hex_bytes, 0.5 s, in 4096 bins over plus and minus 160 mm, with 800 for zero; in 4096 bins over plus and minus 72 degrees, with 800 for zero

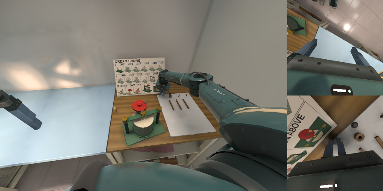R 161 532 637, 9 98 19, 91 0 -42, 15. L -323 209 108, 0 100 0, -91 0 -42, 110. Base. Camera 1410, 0 66 75, 100 0 0

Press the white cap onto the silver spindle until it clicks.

8337F75C0800800800FFE800800800800800800000800800800
